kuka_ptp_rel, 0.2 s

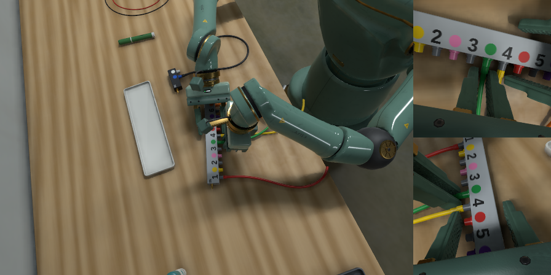R joints 118 18 -87 77 -99 50 -18, 729 65 17, 36 68 -64, 88 -47 0, 52. L joints 109 20 -58 76 115 -127 -114, 714 118 15, 24 -13 -96, -47 -88 0, 11. Torso joints 65. Camera 827 349 676, -10 -38 -92, -86 50 -11

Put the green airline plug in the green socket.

R: PTP_REL {A1 -0.09, A2 -0.06, A3 0.08, A4 -0.07, A5 0.03, A6 -0.03, A7 0.31}
R: GRIP(52.0)
L: GRIP(21.4)
